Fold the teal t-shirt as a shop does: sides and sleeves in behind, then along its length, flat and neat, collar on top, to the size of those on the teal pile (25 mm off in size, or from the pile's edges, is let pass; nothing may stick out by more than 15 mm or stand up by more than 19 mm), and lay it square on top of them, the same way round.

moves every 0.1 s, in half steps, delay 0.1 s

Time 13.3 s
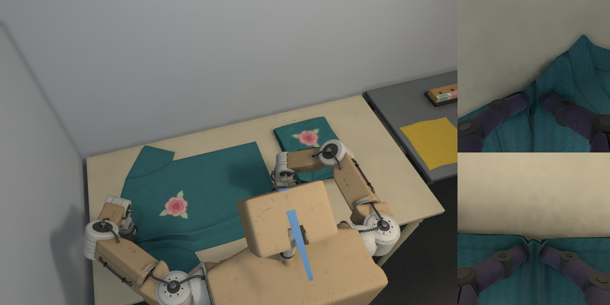C553 R547849442500600500528500404016t500482644i500516645e585743425 L398849399500600500472500596019t500518644i500483645e405745356

Rt500492502i500510502 Lt500507502i500492502
Rt500492502i500509502 Lt500506502i500493502
Rt500501500i500497500 Lt500498500i500504499
Rt500513496i500481494 Lt500486495i500522492
Rt500524491i500467485 Lt500475489i500536482
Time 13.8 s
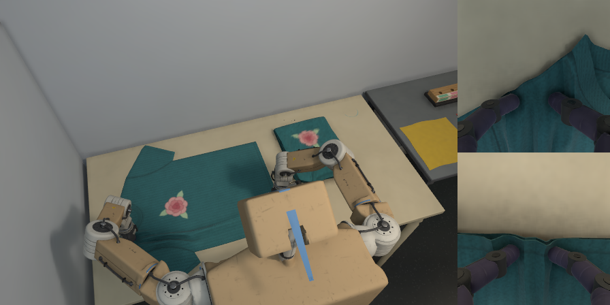C553 R547849442500600500528500404026t500478645i500521646e585743425 L398849399500600500472500596026t500522645i500479646e405745356

Rt500526488i500464480 Lt500475488i500535480
Rt500516493i500478488 Lt500485494i500519491
Rt500510497i500485494 Lt500491498i500511496
Rt500505499i500492498 Lt500496500i500505500
Rt500504500i500494499 Lt500497500i500503500
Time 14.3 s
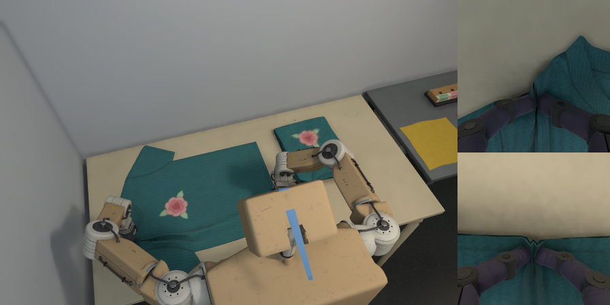C553 R547850442500600500528500404004t500489643i500509643e585743425 L398850399500600500472500596001t500511643i500494642e405745356

Rt500503500i500495499 Lt500498500i500502500
Rt500505499i500492498 Lt500497500i500503500
Rt500511495i500483492 Lt500493498i500509497
Rt500516493i500478488 Lt500490496i500513494
Rt500523487i500468479 Lt500482491i500524486
Rt500524487i500467479 Lt500478488i500529481
Ri500467478 Lt500476486i500531479
R503500497 Lt500476486i500532479
hold
Lt500476486i500532478
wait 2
R502492499502500501500 L502490499
R504482501 L502480501502500501500
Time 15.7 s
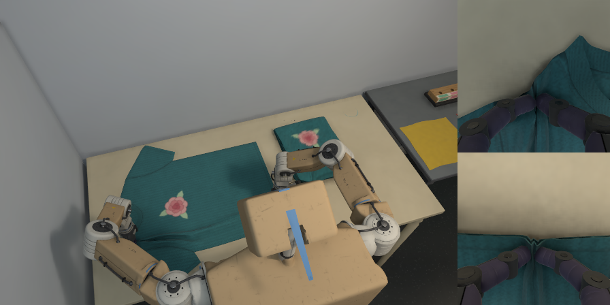C553 R547849442500600501528501404002t500490644i500508644e585742425 L398849399500600500472500596000t500510644i500494643e405745355

R503470505504500501500i500467478 L501470504506500502500
R500464506506500502500 L499462504506500502500
R500458506506500502500 L498456506506500502500
R502454507506500502500t500524486 L500454508506500502500
R502452509506500502500 L500452508506500502500
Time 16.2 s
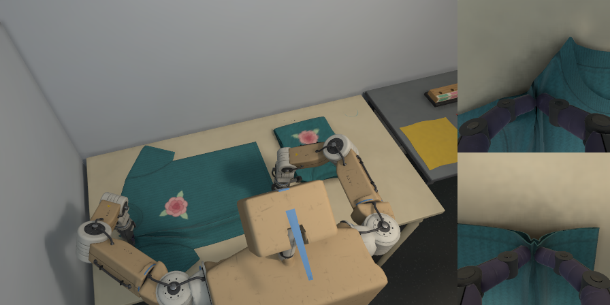C553 R547839445499600506528506404002t500489644i500508644e589735426 L398839401498600506473494596000t500510644i500494643e402739351

R500452508506500502500 L498450508506498502500
R500452508506500502500 L500450508506500502500
R502454509506500502500 L498454506506500502500
R502458509506500502500 L500456508506500502500
R500464506504500501500 L500460506504500501500
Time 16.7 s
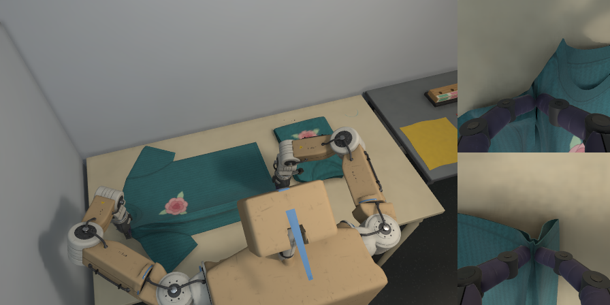C553 R546827448497599511528512405002t500489644i500508643e592727426 L396827404497599511472488595000t500510644i500494643e400733347

R501470504504500501500 L501468504504500501500
R501476502 L499476502
R502486501 L500484500502500501500
hold
L502496499
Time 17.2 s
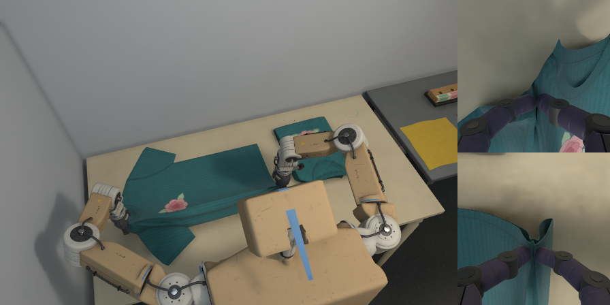C553 R546823449496599513528513405002t500489644i500508643e592724426 L396822405496599513472486595000t500510644i500494643e399731346

R504496499
hold
hold
R502498499502500501500
hold
hold
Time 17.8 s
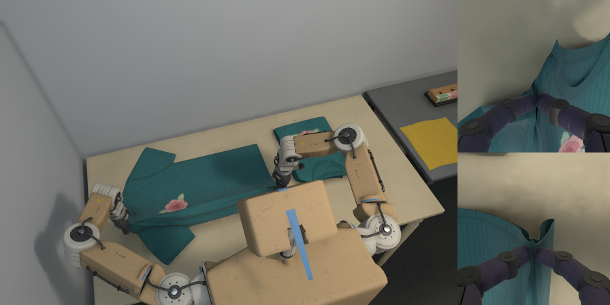C553 R546823449496599513528514405002t500489644i500508643e593724426 L396823405496599513472486595000t500510644i500494643e399731346

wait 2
R501490502501500502500 L501488502502500501500
R500480508503500503500 L500478508504500501500
R499472512506500502500 L499472512505500504500
R498470514508500502500 L498468516507500504500
R497466518510500503500 L497464518510500503500
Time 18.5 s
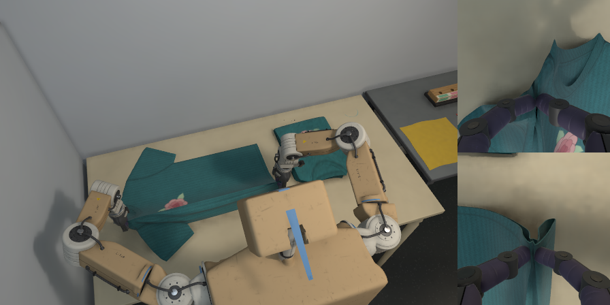C553 R545818452495598517528518406002t500489644i500508643e594721425 L395818408495598517473482594000t500510644i500494643e399729345

R496460522510500503500 L496460520510500503500
R495456524510500503500 L495454524510500503500
R495454524510500503500 L495454526510500503500
R497454526512500503500 L495452526512500503500
R497454526512502503500 L495452526512500503500
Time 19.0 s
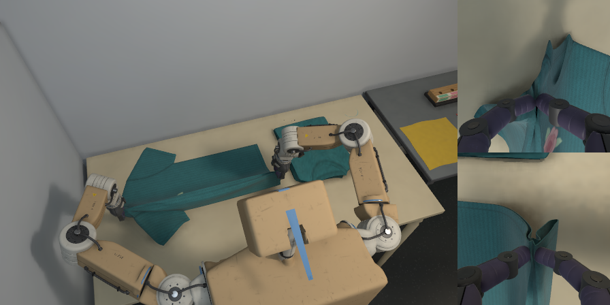C553 R543807459492596526527527408002t500489644i500508643e595715424 L393807415493596526473473592000t500510644i500495643e399725344

R495452526512502503500 L495450526512500503500
R495454524512500503500 L495454524512500503500t500475486
R495456526512500503500 L493454523511500505500e508480509
R498460522510500503500 L496458522509500505500
R498462520510500503500 L496460520510500503500
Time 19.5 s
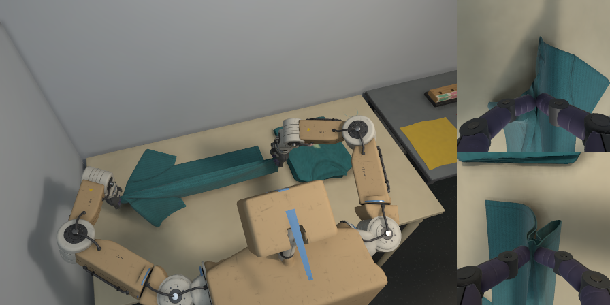C553 R541795466490593535526537411002t500489644i500508643e595710422 L391795423489593535474463589000t500510644i500494643e400720344

R497466518510500503500 L497464518510500503500
R498472514508500502500 L498472514508500502500i500532478
R499478510 L499476510t500475485
R501488504502500501500 L501484504502500501500
hold
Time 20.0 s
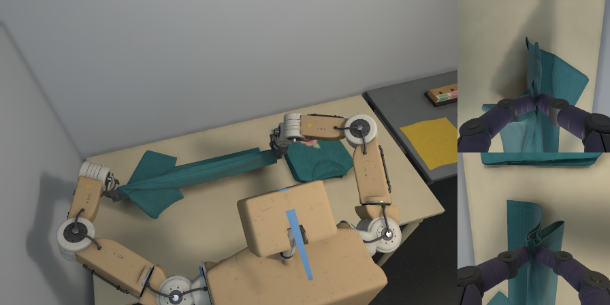C553 R540789470488591540525542413002t500489644i500507643e595707421 L389789427489591540475458587000t500510644i500495643e400718344

hold
hold
hold
hold
hold
